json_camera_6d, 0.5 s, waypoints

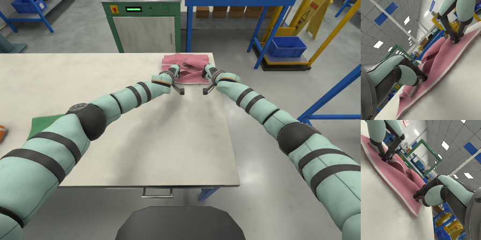R 118 -216 737, -15 5 99, -24 -97 1, 0, tips 12 39 103, 19 40 105, 3 40 105. L -14 -216 737, 14 5 99, -23 97 -1, 0, tips 10 -40 103, 17 -37 104, 4 -42 106. Base. Head 0 46. Camera 1306, 0 -56 -83
{"right": {"position": [0.118, -0.216, 0.737], "rotation": [-0.960, 0.232, -0.158, -0.237, -0.971, 0.013], "gripper": 0.000, "thumb": [0.012, 0.039, 0.103], "index": [0.019, 0.040, 0.105], "middle": [0.003, 0.040, 0.105]}, "left": {"position": [-0.014, -0.216, 0.737], "rotation": [0.964, 0.223, -0.147, -0.227, 0.974, -0.013], "gripper": 0.000, "thumb": [0.010, -0.040, 0.103], "index": [0.017, -0.037, 0.104], "middle": [0.004, -0.042, 0.106]}, "base": [0.000, 0.000, 0.000], "head": [0.000, 0.798]}

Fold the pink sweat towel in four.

{"right": {"position": [0.116, -0.193, 0.723], "rotation": [-0.960, 0.230, -0.156, -0.235, -0.972, 0.016], "gripper": 0.000, "thumb": [0.014, 0.052, 0.097], "index": [0.017, 0.028, 0.099], "middle": [0.004, 0.035, 0.102]}, "left": {"position": [-0.017, -0.192, 0.723], "rotation": [0.964, 0.223, -0.147, -0.228, 0.974, -0.014], "gripper": 0.000, "thumb": [0.014, -0.053, 0.097], "index": [0.017, -0.029, 0.100], "middle": [0.004, -0.034, 0.102]}, "base": [0.000, 0.000, 0.000], "head": [0.000, 0.796]}
